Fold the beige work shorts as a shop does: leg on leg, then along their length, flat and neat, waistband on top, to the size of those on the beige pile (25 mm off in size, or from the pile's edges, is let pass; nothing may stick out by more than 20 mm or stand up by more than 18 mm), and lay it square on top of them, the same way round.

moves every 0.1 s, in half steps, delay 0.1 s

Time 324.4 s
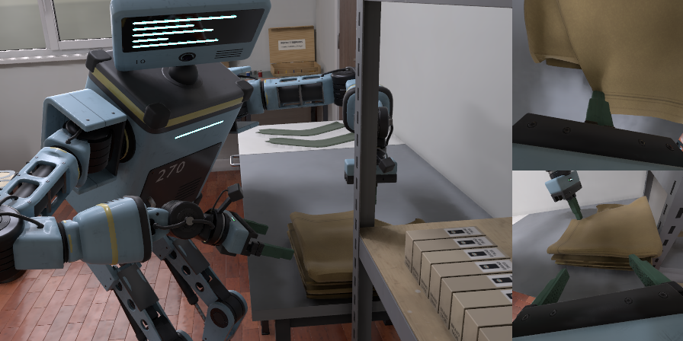C520 R506619473582546535539500408109e392585421 L561624513500600495400500502000e562563592

L500520500
L499516498e499498496
L500516500e500500493
L500512500
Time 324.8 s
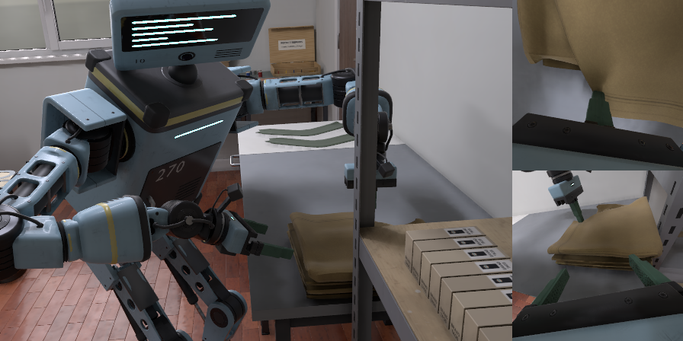C520 R506619473582546535539500408109e392585421 L561626513500600495400500502000e562563592

L500498500
L502484499
L503472498
L505466496
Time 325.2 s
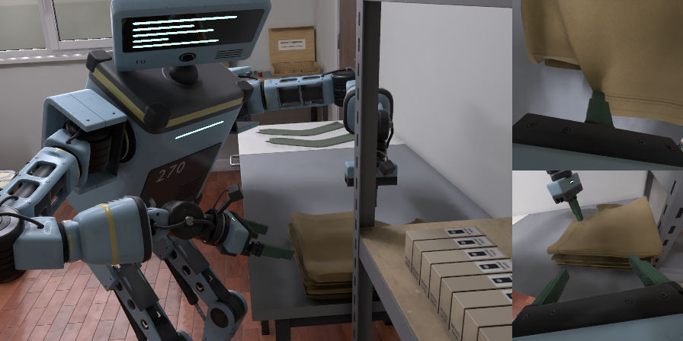C520 R506619473582546535539501408109e392585421 L561624513500600495400500502000e562563592

L517466492
L532470489
L547478482
L556488478497498500500
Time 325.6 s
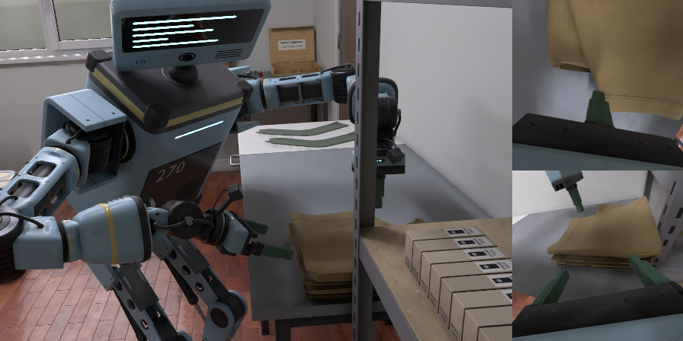C520 R506619473582546535539500408109e392585421 L566617511500600495400500502000e562560591

L562496473496496501500e495502474
Re500496500 L564500472494494499500e497500470
L555506476
L541514484
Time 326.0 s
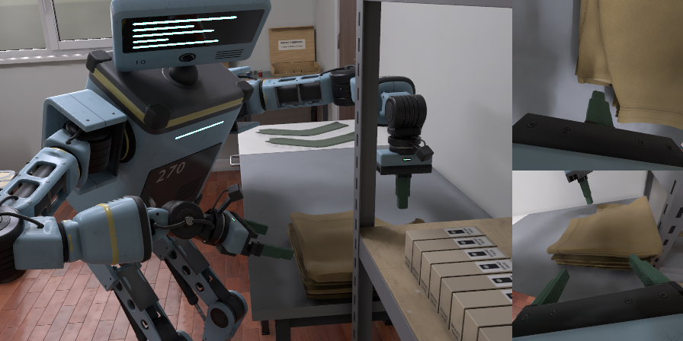C520 R506619473582546535539501408109e392585421 L578617506500600492400500499000e561561585

L526526491
L516526495
L506528498
L503528500
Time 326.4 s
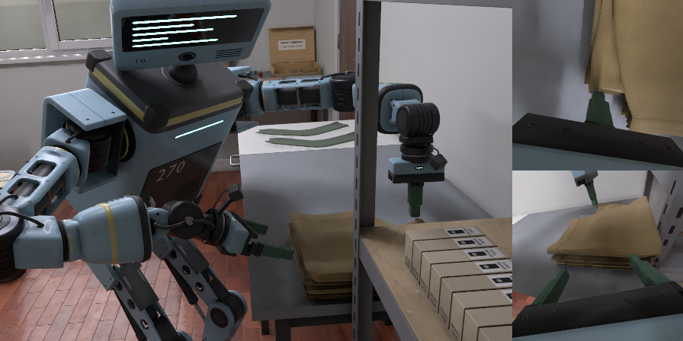C520 R506619473582546535539501408109e392585421 L584622503500600492400500499000e560563581

L503524500
L501522502
L500518500
L500516500
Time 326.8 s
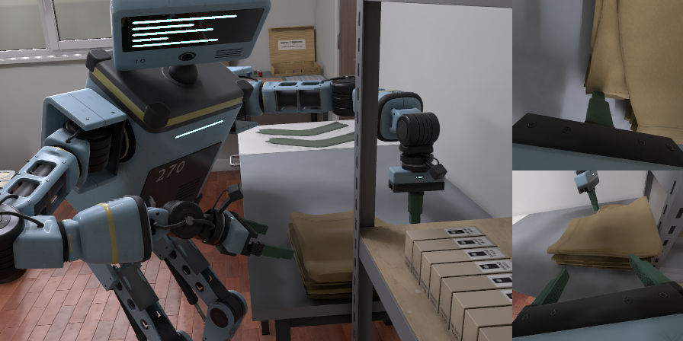C520 R506619473582546535539500408109e392585421 L585627503500600492400500499000e560566581

hold
hold
L500498500
L500486500
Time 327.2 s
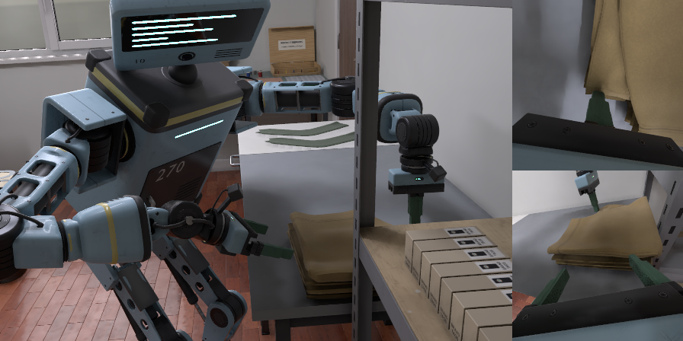C520 R506619473582546535539500408109e392585421 L585627503501600491400501499000e560567581

L499476498
L498470497498500501500
L500470493496500501500e498478504
L503470488490498500500e501480504
